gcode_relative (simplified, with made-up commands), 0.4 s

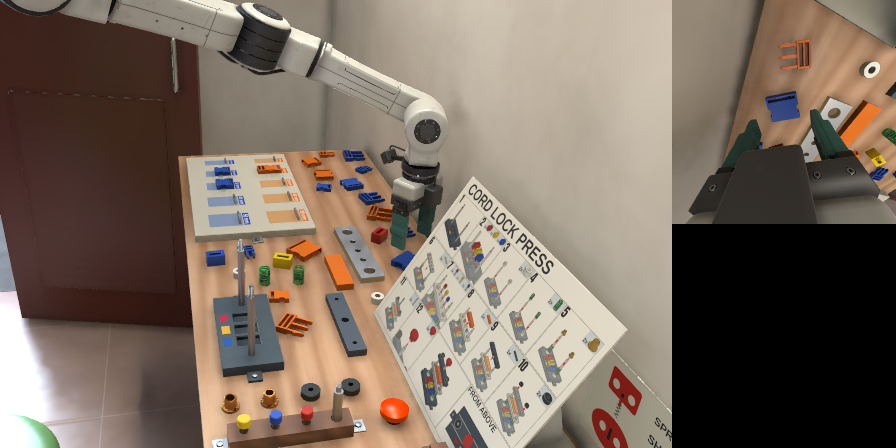R 947 -7 69, 0 0 -100, -84 -54 0, 72. Base. Camera 491 -1038 681, 25 85 -47, 97 -25 6

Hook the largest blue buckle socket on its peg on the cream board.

G91 G1 X0.4 Y-0.5 Z-7.3
